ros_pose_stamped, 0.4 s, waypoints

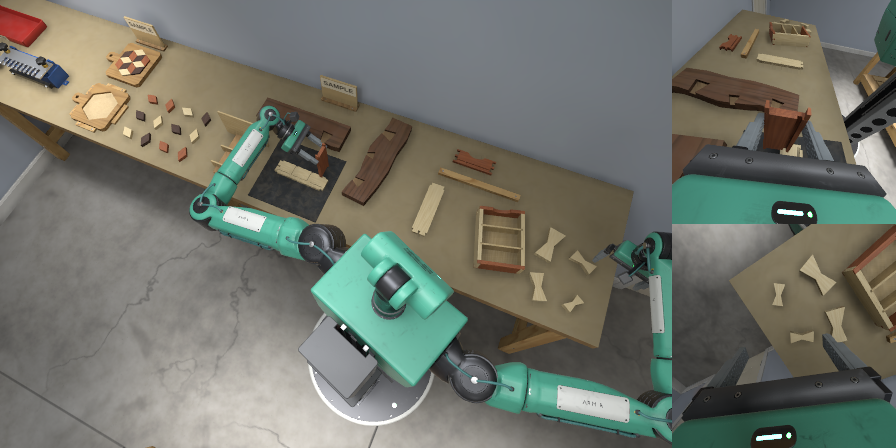R 582 -394 1038, 0 0 -100, 0 100 0, 110. L 337 544 975, 25 -83 -50, -96 -29 0, 55. Base. Camera -128 -94 2204, 23 31 -92, 68 -73 -7
right_pose: {position: {x: 0.5819, y: -0.3943, z: 1.0381}, orientation: {x: 0.000, y: -1.000, z: 0.000, w: 0.001}}
right_gripper: {position: 0.1100}
left_pose: {position: {x: 0.3365, y: 0.5442, z: 0.9749}, orientation: {x: 0.695, y: -0.516, z: 0.401, w: 0.299}}
left_gripper: {position: 0.0553}
base: {forward: 0.0000, left: 0.0000, turn_left: 0.000}

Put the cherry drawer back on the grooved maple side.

right_pose: {position: {x: 0.5817, y: -0.3943, z: 1.0382}, orientation: {x: 0.000, y: -1.000, z: 0.000, w: 0.001}}
left_pose: {position: {x: 0.3108, y: 0.5218, z: 0.9674}, orientation: {x: 0.695, y: -0.516, z: 0.402, w: 0.299}}
left_gripper: {position: 0.0457}
